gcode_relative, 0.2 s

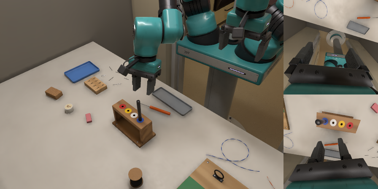R 686 11 178, 23 6 -97, 24 -97 -1, 41. L 518 240 326, 0 0 -100, 0 -100 0, 94. Camera 1120 442 690, -52 -54 -66, -67 74 -7

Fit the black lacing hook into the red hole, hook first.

T1 G91 G1 X3.1 Y8.3 Z-10.2 A0.1 B-0.7 C0.7 S41.0
